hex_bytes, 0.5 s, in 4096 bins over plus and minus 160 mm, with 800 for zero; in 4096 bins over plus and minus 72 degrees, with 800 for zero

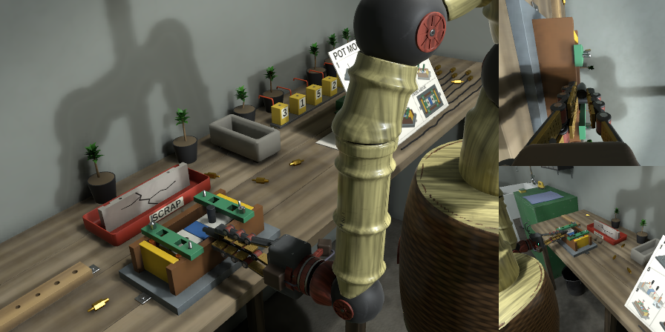R -86 606 824, -76 3 65, -2 -100 2, 16. Camera 693, -3 49 87, 100 7 0

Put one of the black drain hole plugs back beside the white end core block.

83396585F96E7F67FEFF1
